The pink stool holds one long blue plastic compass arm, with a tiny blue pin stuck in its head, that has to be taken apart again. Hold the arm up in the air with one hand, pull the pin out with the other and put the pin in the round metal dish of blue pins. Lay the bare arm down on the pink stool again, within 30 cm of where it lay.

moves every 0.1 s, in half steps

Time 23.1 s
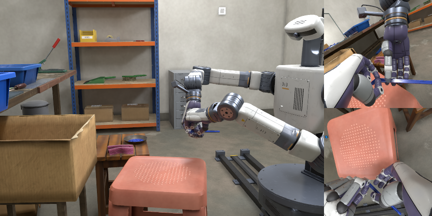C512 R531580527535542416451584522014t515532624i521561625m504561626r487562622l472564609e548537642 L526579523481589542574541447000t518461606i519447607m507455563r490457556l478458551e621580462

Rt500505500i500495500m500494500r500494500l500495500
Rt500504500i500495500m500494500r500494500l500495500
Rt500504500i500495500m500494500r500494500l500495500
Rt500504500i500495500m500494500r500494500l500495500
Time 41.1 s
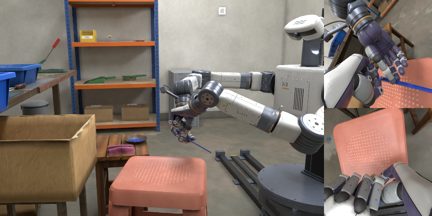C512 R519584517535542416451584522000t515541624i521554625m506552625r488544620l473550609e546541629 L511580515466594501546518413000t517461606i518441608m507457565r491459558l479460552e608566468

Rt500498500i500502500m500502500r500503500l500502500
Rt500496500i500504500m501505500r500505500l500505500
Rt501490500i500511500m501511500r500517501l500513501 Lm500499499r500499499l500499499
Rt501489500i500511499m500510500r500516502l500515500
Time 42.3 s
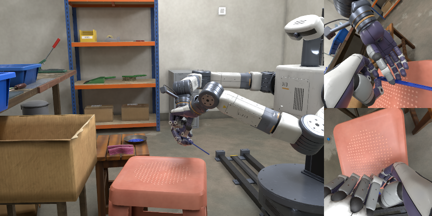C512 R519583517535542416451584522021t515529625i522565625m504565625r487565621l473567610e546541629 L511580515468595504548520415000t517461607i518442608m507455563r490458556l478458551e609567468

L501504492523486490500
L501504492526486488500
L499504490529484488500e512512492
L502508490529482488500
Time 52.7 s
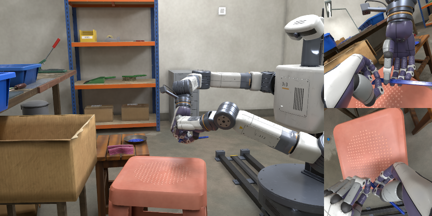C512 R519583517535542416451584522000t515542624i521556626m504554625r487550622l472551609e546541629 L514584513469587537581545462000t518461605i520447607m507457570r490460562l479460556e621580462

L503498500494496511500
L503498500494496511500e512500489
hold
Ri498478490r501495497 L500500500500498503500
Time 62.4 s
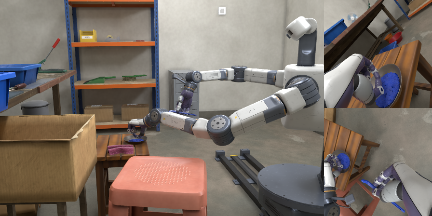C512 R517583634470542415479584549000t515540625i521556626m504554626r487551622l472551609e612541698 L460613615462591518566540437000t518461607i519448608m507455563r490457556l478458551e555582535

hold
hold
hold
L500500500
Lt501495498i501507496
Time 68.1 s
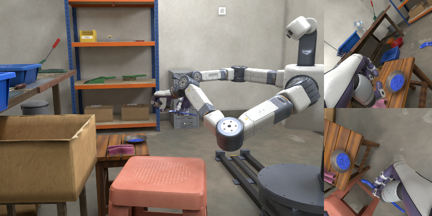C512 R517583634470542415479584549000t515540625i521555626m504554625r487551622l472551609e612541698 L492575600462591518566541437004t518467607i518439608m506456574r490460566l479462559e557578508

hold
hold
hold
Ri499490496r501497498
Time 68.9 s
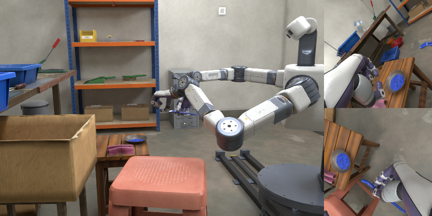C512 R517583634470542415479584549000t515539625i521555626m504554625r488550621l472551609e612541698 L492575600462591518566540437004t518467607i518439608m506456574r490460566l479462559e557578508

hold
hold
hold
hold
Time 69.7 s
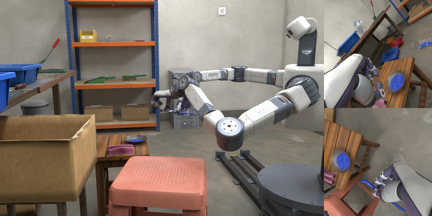C512 R517583634470542415479584549000t515539625i521555626m504554625r487551621l472551609e612541698 L492575600462591518566540437004t518467607i518439608m506456574r490460566l479462559e557578508

Rr500499500
hold
hold
hold
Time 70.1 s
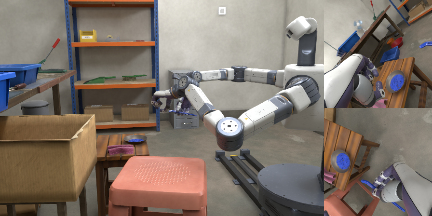C512 R517583634470542415479584549000t515539625i521555626m504554625r487551621l472551609e612541698 L492575600462591518566540437004t518467607i518439608m506456574r490460566l479462559e557578508

hold
hold
hold
hold
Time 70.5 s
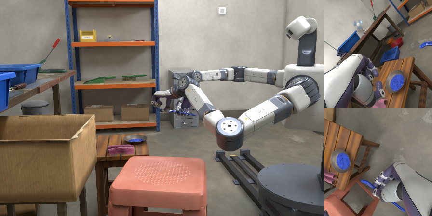C512 R517583634470542415479584549000t515539625i521555626m504554625r487551621l472551609e612541698 L492575600462591518566540437004t518467607i518439608m506456574r490460566l479462559e557578508

hold
hold
hold
hold
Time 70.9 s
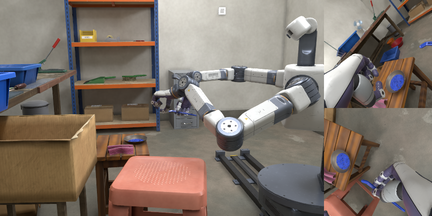C512 R517583634470542415479584549000t515539625i521555626m504554625r487551621l472551609e612541698 L492575600462591518566540437004t518467607i518439608m506456574r490460566l479462559e557578508

hold
hold
hold
hold
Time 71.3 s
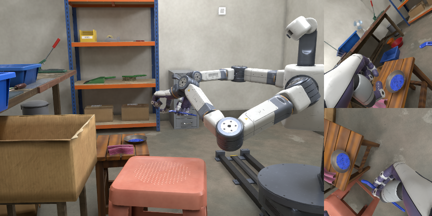C512 R517583634470542415479584549000t515539625i521555626m504554625r487551621l472551609e612541698 L492575600462591518566540437004t518467607i518439608m506456574r490460566l479462559e557578508

hold
hold
hold
hold
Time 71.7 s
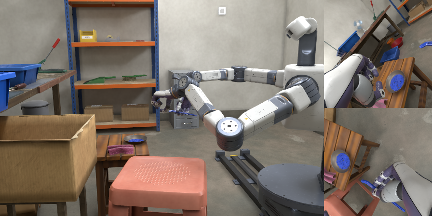C512 R517583634470542415479584549000t515539625i521555626m504554625r487551621l472551609e612541698 L492575600462591518566540437004t518467607i518439608m506456574r490460566l479462559e557578508

hold
hold
hold
hold
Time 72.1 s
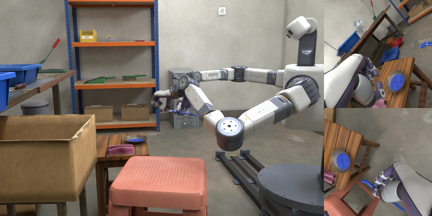C512 R517583634470542415479584549000t515539625i521555626m504554625r487551621l472551609e612541698 L492575600462591518566540437004t518467607i518439608m506456574r490460566l479462559e557578508

B500500502
B500500507
B500500516
B500500526
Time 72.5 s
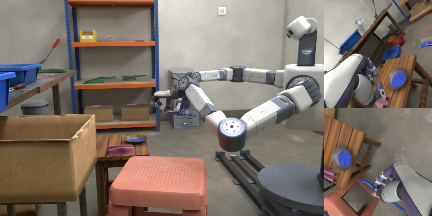C512 R515583630472542414477584549000t515539625i521555626m504554625r487551621l472551609e610541697 L491575594461591517568540439004t518467607i518439608m506456574r490460566l479462559e558578505

B500500536
B500500544
B500500552
B500500560
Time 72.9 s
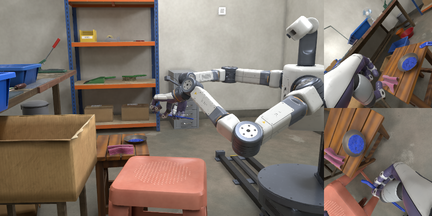C512 R510583608484542411471584545000t515539625i521555626m504554625r487551621l472551609e596541689 L491575570459591511576540449004t518467607i518439608m506456574r490460566l479462559e568578493

B500500566
B500500571
B500500576
B500500579
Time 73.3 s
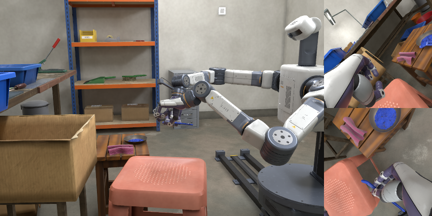C512 R507583575503542409462584538000t515539625i521555626m504554625r487551621l472551609e575541672 L496575533458591503585541466004t518467607i518439608m506456574r490460566l479462559e588578474

B500500583
B500500585
B500500586
B500500585
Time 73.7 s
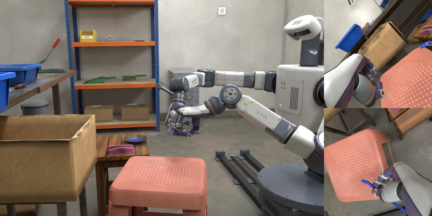C512 R513583535525542413454584528000t515539625i521555626m504554625r487551621l472551609e555541646 L513575492458591492591541488004t518467607i518439608m506456574r490460566l479462559e616578458

B500500583
B500500580
B500500577
B500500572
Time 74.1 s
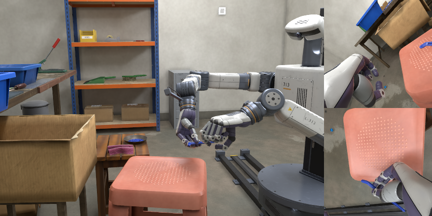C512 R525583504542542420449584518000t515539625i521555626m504554625r487551621l472551609e542541618 L534575463461591484591541506004t518467607i518439608m506456574r490460566l479462559e646578449

B500500567
B500500560
B500500552
B500500545
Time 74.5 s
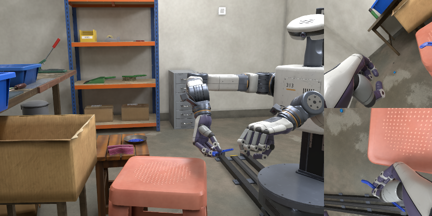C512 R542583478557542430447584508000t515539625i521555626m504554625r487551621l472551609e537541595 L559575439465591477588541524004t518467607i518439608m506456574r490460566l479462559e669578447

B500500537
B500500527
B500500518
hold
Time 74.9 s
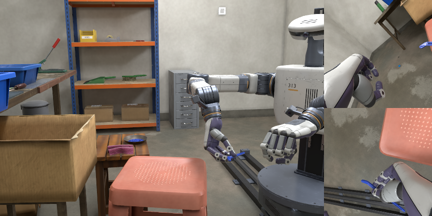C512 R550583469562542434446584504000t515539625i521555626m504554625r487551621l472551609e536541584 L569575431466591474586541530004t518467607i518439608m506456574r490460566l479462559e680578448

hold
hold
hold
hold
R479502513505498506500
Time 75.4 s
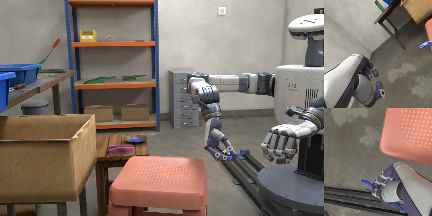C512 R550583470562542434446584504000t515539625i521555626m504554625r487551621l472551609e536541584 L569575431467591474586540530004t518467607i518439608m506456574r490460566l479462559e681578448

R457502527512496514500
R432504541516494521500
R423506549520494525500
R413508552522494528500e499474511
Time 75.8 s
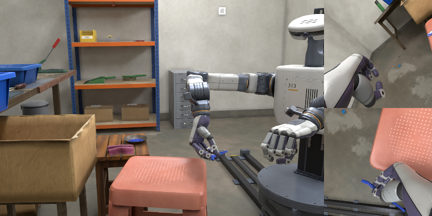C512 R536585478557558442434575511000t515539625i521555626m504554625r487551621l472551609e536538586 L569575431467591474586540530004t518467607i518439608m506456574r490460566l479462559e681578448

R411506554524492530500e501472510
R410506555524492530500e501476510
R411508557524492530500e500482506
R410510555524494530500e501482504
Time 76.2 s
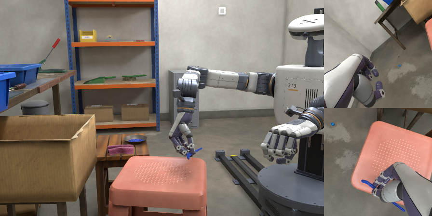C512 R517587490546577456420557517000t515539625i521555626m504554625r487551621l472551609e536534588 L569575431466591474586540530004t518467607i518439608m506456574r490460566l479462559e681577448

R411516554524492530500
R413522552522492528500
R420532551521494527500
R442552537516496521500
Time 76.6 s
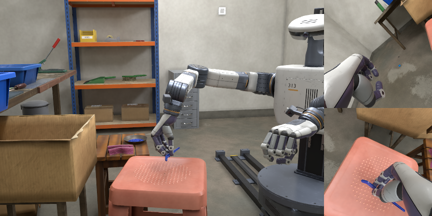C512 R500593501532590470410539520000t515539625i521555626m504554625r487551621l472551609e536533589 L569575431467591474586540530004t518467607i518439608m506456574r490460566l479462559e681578448

R466568522511498512500i499491497m500498499r501497499
R485566508e500522494
R496550501
R502532499
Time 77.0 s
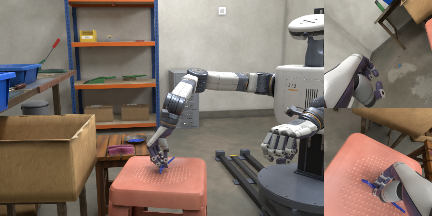C512 R497604502529592473409535521000t515539625i521555626m504554625r488550621l472551609e535537588 L569575431467591474586540530004t518467607i518439608m506456574r490460566l479462559e681577448

R502522499
R500512500
hold
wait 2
R498498501t501507498i500495498m500499499r500499500
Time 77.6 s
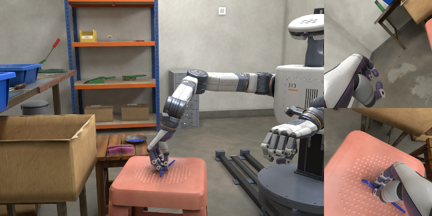C512 R497607502529592473409535521000t515539625i521555626m504554625r488550621l472551609e535539587 L569575431467591474586540530004t518467607i518439608m506456574r490460566l479462559e681577448

Rt499500500i500499500m500499500r500499500
R497498503t500498500i500502500m500502500r500502500l500502500
R496498501t500496500i500504500m500505500r500504500l500505500
R494496502t500490499i500512500m500511500r500508500l499514500
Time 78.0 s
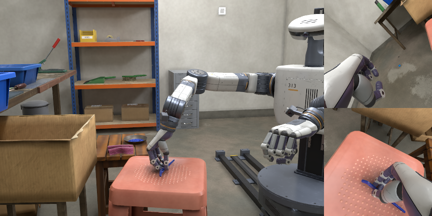C512 R497606503529592473409535521005t515537625i521557626m504555625r488552621l472553609e535539588 L569575431467591474586540530004t518467607i518439608m506456574r490460566l479462559e681577448

R494494502i500509499r500512500l500510500
R488492505t500494499i500505499r500511500l501508500
R485486508l501505500
R493464514i500499500
